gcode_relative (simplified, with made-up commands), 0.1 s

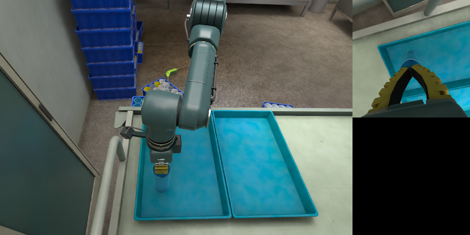R 172 485 768, 0 0 -100, 0 -100 0, 0. Base. Camera 169 764 1299, -7 -65 -76, -100 5 5

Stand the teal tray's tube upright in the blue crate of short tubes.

G91 G1 X0.0 Y0.0 Z-1.9 A0.0 B0.0 C0.0 S0.1
